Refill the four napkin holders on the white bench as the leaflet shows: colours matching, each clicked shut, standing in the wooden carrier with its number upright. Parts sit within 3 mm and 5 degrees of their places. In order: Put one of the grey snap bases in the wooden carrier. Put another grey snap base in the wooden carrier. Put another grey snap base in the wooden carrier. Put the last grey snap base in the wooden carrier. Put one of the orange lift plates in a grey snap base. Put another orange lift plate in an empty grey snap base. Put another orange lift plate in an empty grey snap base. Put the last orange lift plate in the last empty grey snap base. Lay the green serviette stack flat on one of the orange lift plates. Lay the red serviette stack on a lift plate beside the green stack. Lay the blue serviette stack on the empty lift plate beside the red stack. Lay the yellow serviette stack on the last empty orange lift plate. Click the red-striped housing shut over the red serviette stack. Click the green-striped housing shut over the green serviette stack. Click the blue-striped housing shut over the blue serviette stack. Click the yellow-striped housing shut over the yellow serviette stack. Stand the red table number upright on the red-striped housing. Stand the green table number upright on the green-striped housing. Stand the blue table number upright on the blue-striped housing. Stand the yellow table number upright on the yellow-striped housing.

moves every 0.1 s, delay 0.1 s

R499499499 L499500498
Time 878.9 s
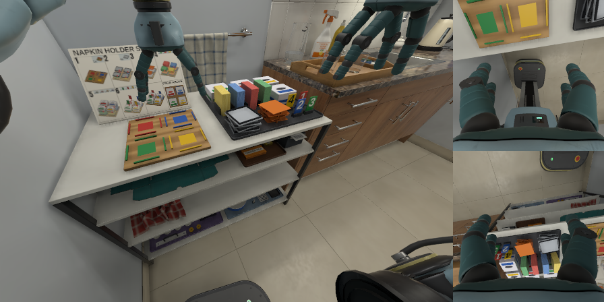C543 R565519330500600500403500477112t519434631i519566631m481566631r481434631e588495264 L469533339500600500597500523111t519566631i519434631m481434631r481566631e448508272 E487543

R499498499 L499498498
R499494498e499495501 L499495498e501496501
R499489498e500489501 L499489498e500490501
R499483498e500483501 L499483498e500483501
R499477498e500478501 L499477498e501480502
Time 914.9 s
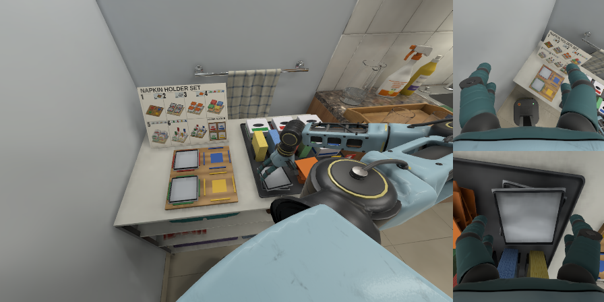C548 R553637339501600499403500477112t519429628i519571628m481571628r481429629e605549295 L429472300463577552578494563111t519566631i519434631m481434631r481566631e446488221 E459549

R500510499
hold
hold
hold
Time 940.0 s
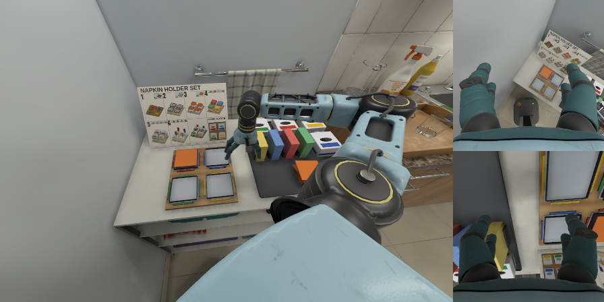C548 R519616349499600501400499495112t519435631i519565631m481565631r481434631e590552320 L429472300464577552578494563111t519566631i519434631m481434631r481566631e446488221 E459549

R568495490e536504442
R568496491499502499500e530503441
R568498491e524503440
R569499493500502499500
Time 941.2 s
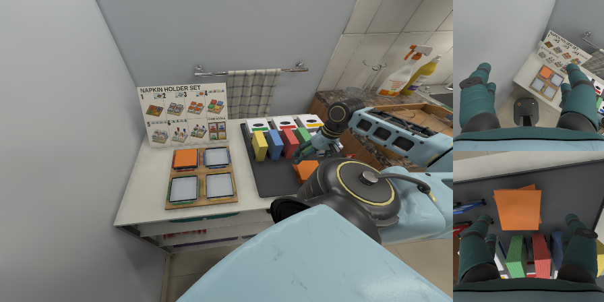C548 R589620344499600500400499501112t519435631i519565631m481565631r481434631e609553271 L429472300463577552578494563111t519566631i519434631m481434631r481566631e446488221 E459549

R506514499
hold
hold
hold
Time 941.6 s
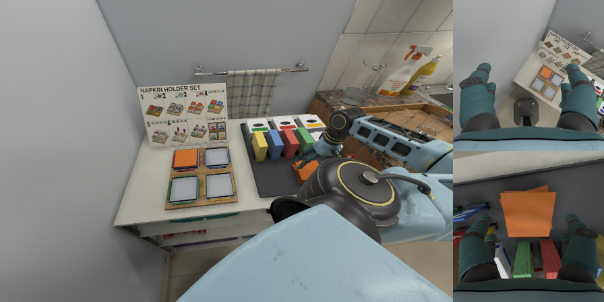C548 R592625344500600500400500502112t519435631i519565631m481565631r481434631e609554271 L429472300463577552578494563111t519566631i519434631m481434631r481566631e446488221 E459549

hold
R500510499
R500521499
R500527499
R500526499
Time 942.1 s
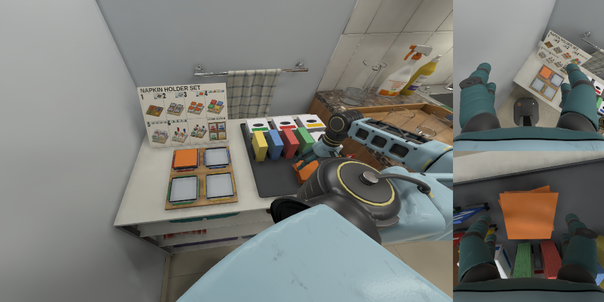C548 R592630344500600500400500502112t519435631i519565631m481565631r481434631e609555272 L429472300463577552578494563111t519566631i519434631m481434631r481566631e446488221 E459549

R500518499e500505503
R499510499e500504501
Re500503500
hold
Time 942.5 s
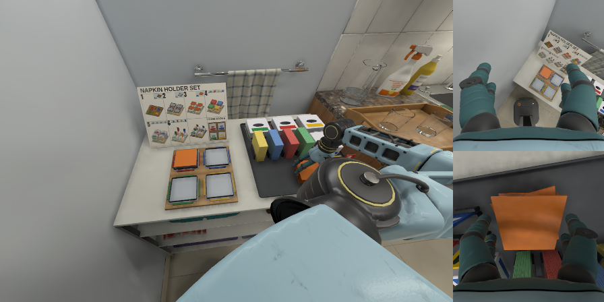C548 R591636344500600500400500502112t519435631i519565631m481565631r481434631e609556273 L429472300463577552578494563111t519566631i519434631m481434631r481566631e446488221 E459549

R500500499
hold
hold
Rt500513500i500488500m500488500r500512500
R500500499
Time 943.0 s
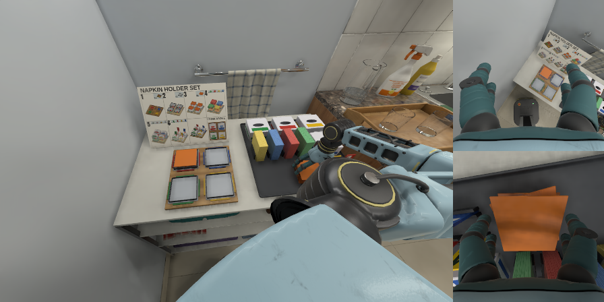C548 R592636344500600500400500502110t519437631i519563632m481563631r481436632e609556273 L429472300463577552578494563111t519566631i519434631m481434631r481566631e446488222 E459549

Ri500489500m500489500r500511500
Rt500501500i500501500m500499500r500498499
Rt500505502i500493502m500493502r500504502
R499498499t500510502i500485503m500485503r500512503
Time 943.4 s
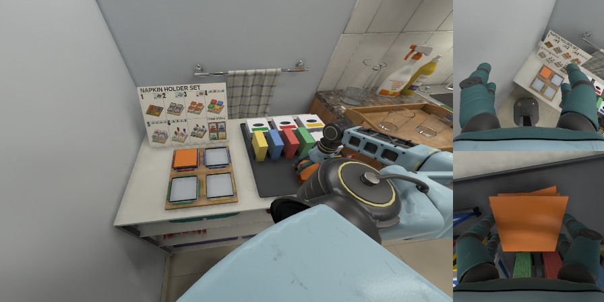C548 R592636344500600500400500502100t519443631i519559631m481558631r481442631e609556274 L429472300463577552578494563111t519566631i519434631m481434631r481566631e446488221 E459549

R499490498t500514502i500480503m500480503r500519503
R495481498
R481474498500499500500r500517502
R463471498500498500500e500497505
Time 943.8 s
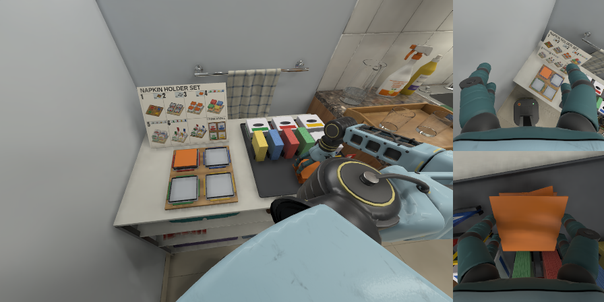C548 R590631344500600500400500502097t519444631i519557632m481557631r481444632e609554273 L429472300463577552578494563111t519566631i519434631m481434631r481566631e446488221 E459549

R448474497e500499511
R441479497500498500500e499501520
R437485496e498502527
R435488495500498500500e496502534
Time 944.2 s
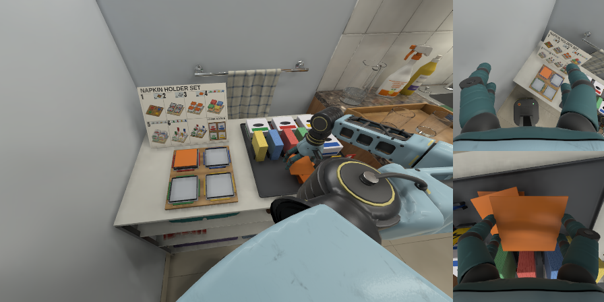C548 R573624343501600500400501500097t519444631i519557632m481557631r481444632e609554276 L429472300463577552578494563111t519566631i519434631m481434631r481566631e446488221 E459549

R435491494500498501500e494502538
R435492493500498501500e490501544
R434494492e486501549
R434495492500498501500e480500554
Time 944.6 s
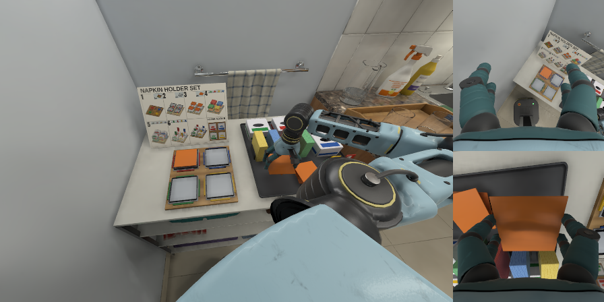C548 R548621341501600500400501497097t519444631i519557632m481557631r481444632e606555293 L429472300463577552578494563111t519566631i519434631m481434631r481566631e446487221 E459549

R434496491e475499556
R434497491500498501500
R434498490
R434499490500498501500
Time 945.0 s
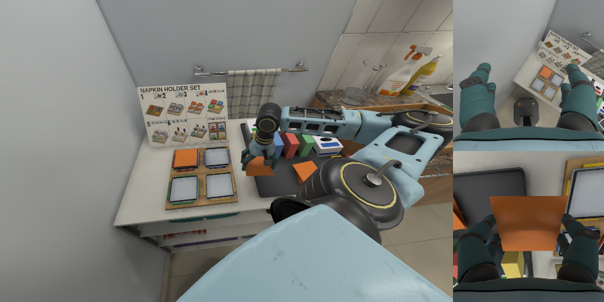C548 R525620339501600501400501496097t519444631i519557632m481557631r481444632e596554314 L429472300463577552578494563111t519566631i519434631m481434631r481566631e446488221 E459549

R434500488
R434501488
R435502487500498501500e440494543
R435503487e437493535
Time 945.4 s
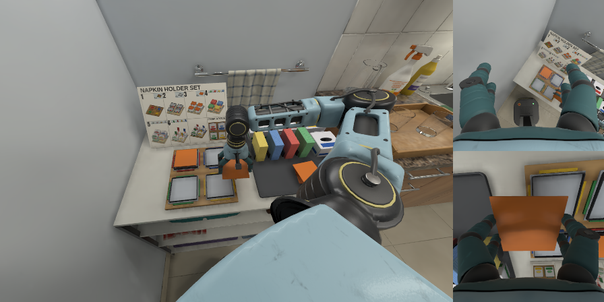C548 R503620335502600500400502494097t519444631i519557632m481557631r481444632e577552331 L429472300463577552578494563111t519566631i519434631m481434631r481566631e446488221 E459549

R435504487500498502500e435494529
R435505486
R435507486500498502500
R436510485500498501500
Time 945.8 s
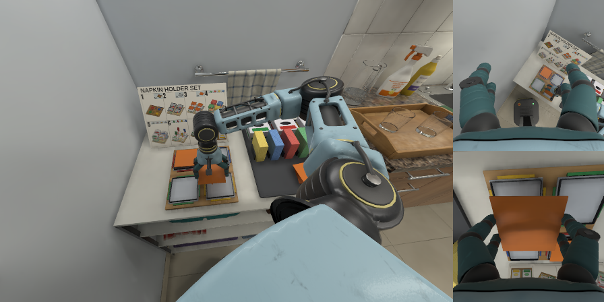C548 R480623331501600500400501492097t519444631i519557632m481557631r481444632e554551340 L429472300463577552578494563111t519566631i519434631m481434631r481566631e447487221 E459549

R437514485500498501500
R441518485e438509499
R453522487e449510495
R467524491501499502500
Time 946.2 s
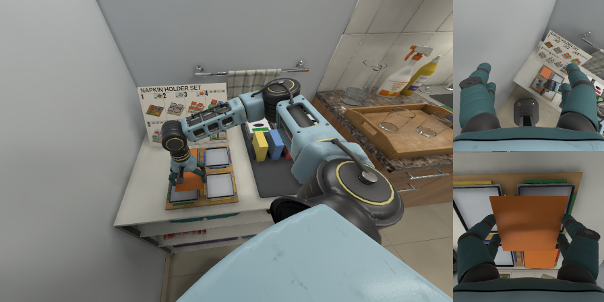C548 R460628326502600500400501490097t519444631i519557632m481557631r481444632e532553341 L429472300463577552578494563111t519566631i519434631m481434631r481566631e447488221 E459549

R483521495
R493515498
R498508499500499501500
R500504500
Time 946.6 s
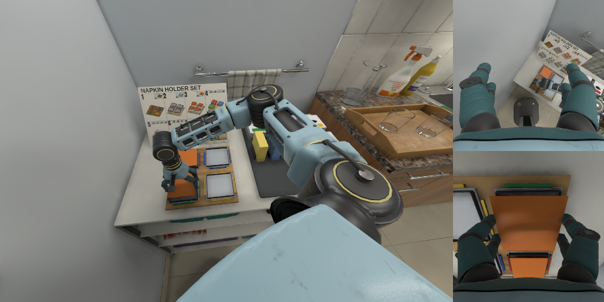C548 R456635325500600500401500489097t519444631i519557632m481557631r481444632e527557340 L429472300463577552578494563111t519566631i519434631m481434631r481566631e447487220 E459549

R500502500
hold
R500500499
hold
hold
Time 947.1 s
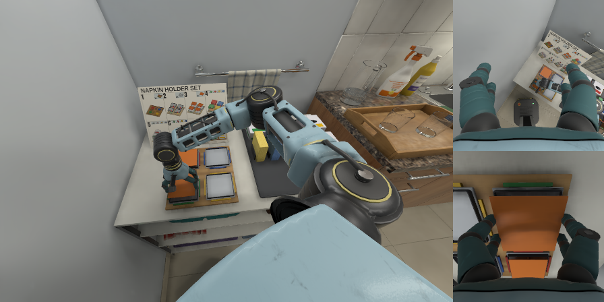C548 R456635325500600500401500489097t519444631i519557632m481557631r481444632e527557340 L429472300463577552578494563111t519566631i519434631m481434631r481566631e447487220 E459549

R501500499
R501503499
R501505500
R500506500
R500506499
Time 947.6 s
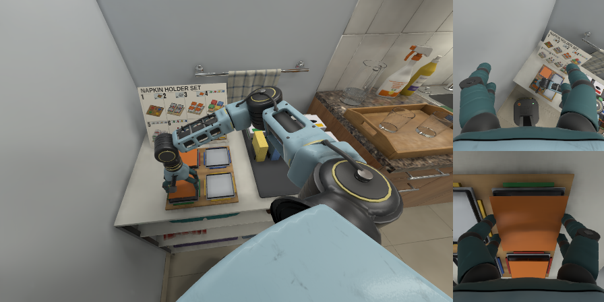C548 R456637326500600500401500489097t519444631i519557632m481557631r481444632e527558340 L429472300463577552578494563111t519566631i519434631m481434631r481566631e447487220 E459549

R500506498
R501506498
R501506499
hold
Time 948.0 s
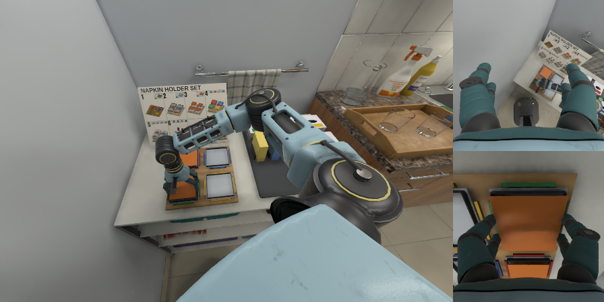C548 R456639326500600500401500489097t519444631i519557632m481557631r481444632e527559340 L429472300463577552578494563111t519566631i519434631m481434631r481566631e447487220 E459549

R500502499
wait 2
Rt500506501i500491502m500491502r500508501
R500500499t500501500i500501500m500501500r500501500
R500499499t500498500i500502500m500502500r500498500
R501497499t500496500i500504500m500504500r500496500
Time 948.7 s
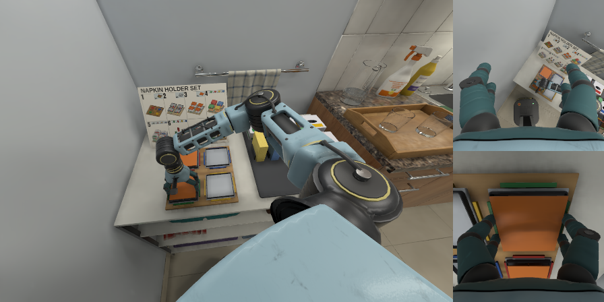C548 R456640326500600500401500489100t519443631i519559631m481559631r481443632e526559340 L429472300463577552578494563111t519566631i519434631m481434631r481566631e447487220 E459549

R503487500t500492500i500505500m500505500r500493500
R508477501t500496500i500503500m500502500r500496500
R522470504500499500500t500495500i500503500m500504500r500496500
R538468508i500502500
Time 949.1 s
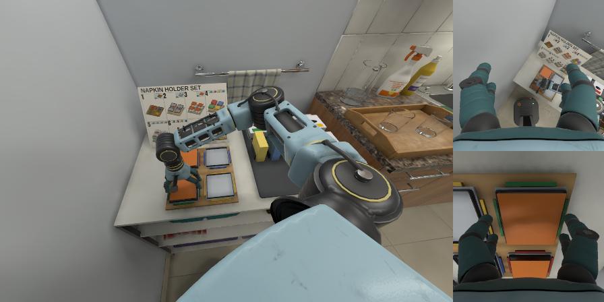C548 R459634326500600500401500488111t519436631i519564631m481563631r481437632e531556340 L429472300463577552578494563111t519566631i519434631m481434631r481566631e447487220 E459549

R552472511500498500500e555483505
R559477512r500499500
R562481512
R563484512500499499500
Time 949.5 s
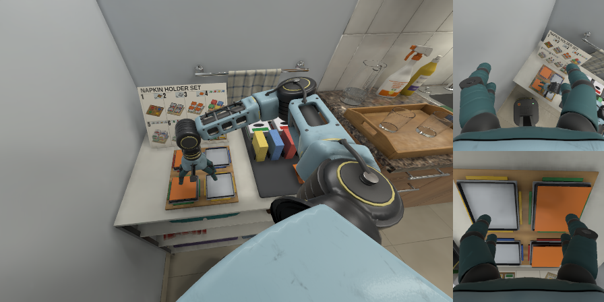C548 R477624331499600500401499487112t519434631i519565631m481566631r481435631e552551341 L429472300464577553578494563111t519566631i519434631m481434631r481566631e447487221 E459549

R564487511
R564488511500498498500
R564490510
R565491509
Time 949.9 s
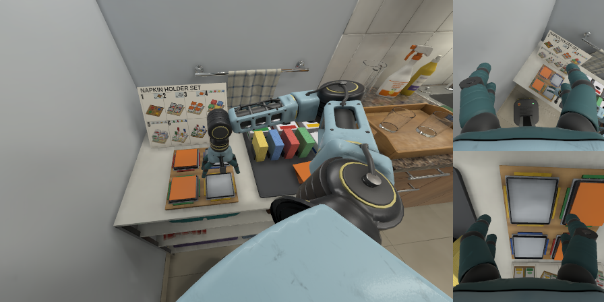C548 R497621334499600501401499485112t519434631i519565631m481566631r481435631e570551335 L429472300464577552578494563111t519566631i519434631m481434631r481566631e446488221 E459549

R565492509500499499500
R565493508500498499500
R565494508e548508445
R566495507e541509443
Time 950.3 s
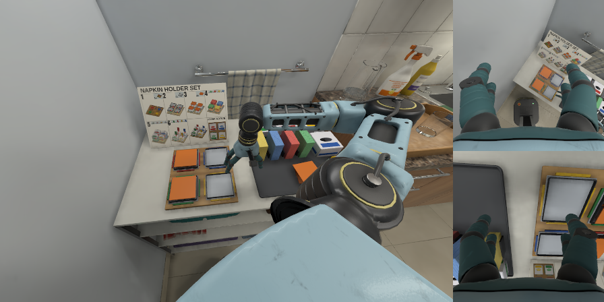C548 R522618338499600501401499483112t519434631i519565631m481566631r481435631e595553315 L429472300464577552578494563111t519566631i519434631m481434631r481566631e446488221 E459549

R566496507500499499500e533510442
R566497506
R566498506500499499500
R567499505500499498500
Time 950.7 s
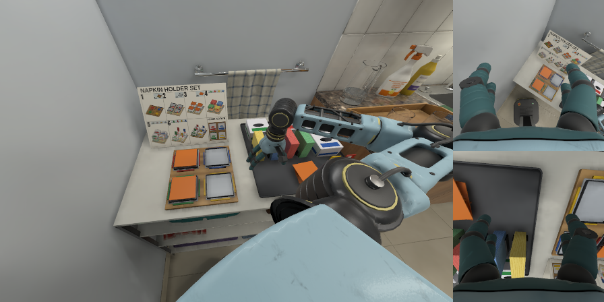C548 R544617341498600500402498482112t519434631i519565631m481566631r481435631e606556294 L429472300463577552578494563111t519566631i519434631m481434631r481566631e446488221 E459549

R567500504500498498500e511502452
R567501504e507502457
R566504503e504501463
R566506503500499499500e502500469
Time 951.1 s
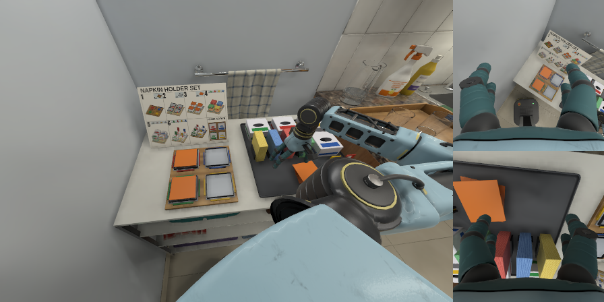C548 R567617343499600500402499480112t519434631i519565631m481566631r481435631e609557278 L429472300463577552578494563111t519566631i519434631m481434631r481566631e446488221 E459549

R565511502500498499500e501500474
R561516501e500500480
R546524500e500501488
R529527499e500502495
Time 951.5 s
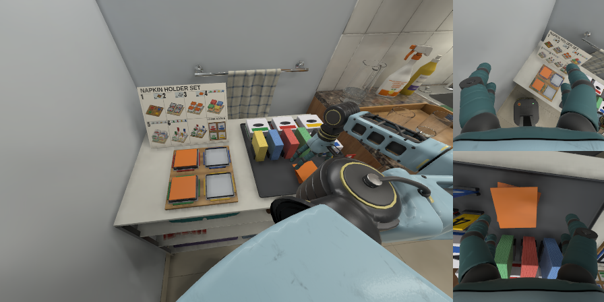C548 R588623344499600500402499478112t519434631i519565631m481566631r481435631e609557271 L429472300463577552578494563111t519566631i519434631m481434631r481566631e446488221 E459549

R514522499e500502499
R506514499e500502501
hold
hold
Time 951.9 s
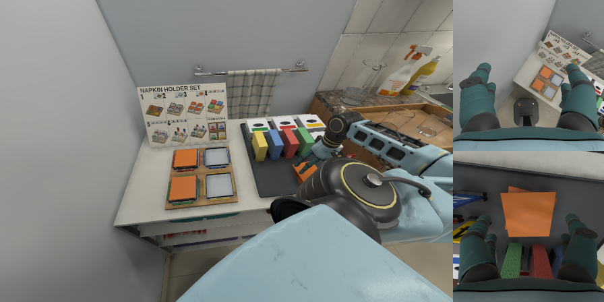C548 R591629344500600500402500478112t519434631i519565631m481566631r481435631e609558271 L429472300463577552578494563111t519566631i519434631m481434631r481566631e446488221 E459549

hold
R500510500500499499500
R500521500500498499500
R500527500
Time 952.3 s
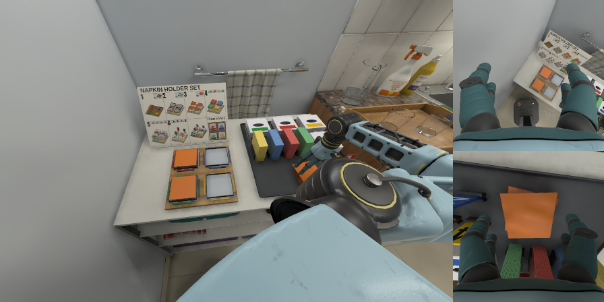C548 R592631344500600500403500477112t519434631i519565631m481566631r481435631e609558271 L429472300463577552578494563111t519566631i519434631m481434631r481566631e446488222 E459549

R499525499e499507506
R499518499
R499510499
hold
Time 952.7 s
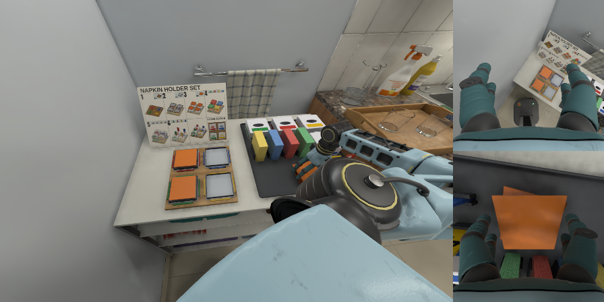C548 R591640344501600500403500476112t519434631i519565631m481566631r481435631e608560274 L429472300463577552578494563111t519566631i519434631m481434631r481566631e446488221 E459549

hold
hold
R500500499t500507500i500494500m500494500r500505500
Rt500513500i500488500m500488500r500511500
Rt500512500m500488500r500511500
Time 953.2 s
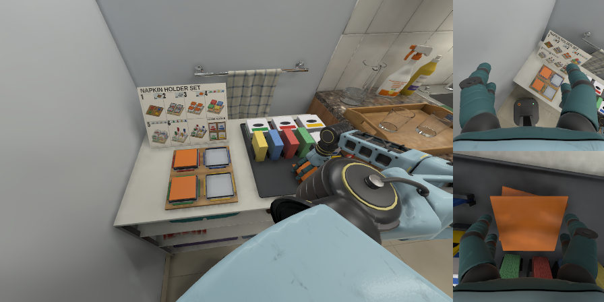C548 R591640344501600500403501476103t519441631i519560632m481560631r481439632e609560274 L429472300463577552578494563111t519566631i519434631m481434631r481566631e446488221 E459549

R500500499t500505500i500496499m500496499r500509499
Rt500503501i500497501m500497501r500501500
R500498499t500507502i500489503m500489503r500507502
R499489499t500512502i500481504m500481504r500514504
